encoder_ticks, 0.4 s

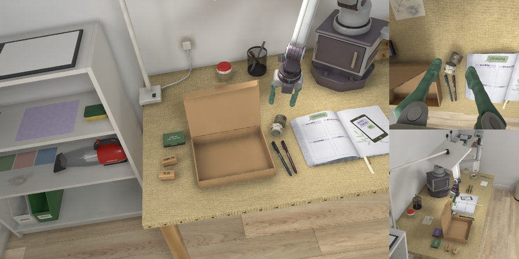R joints 3 42 114 -20 28 -13, 379 -56 129, -5 -16 -99, -48 87 -11, 53. Camera 1147 333 949, -45 -50 -74, -63 77 -13
2083,2529,3345,1819,2365,1897,53

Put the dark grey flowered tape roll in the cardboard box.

2144,2597,3347,2035,2249,1740,53
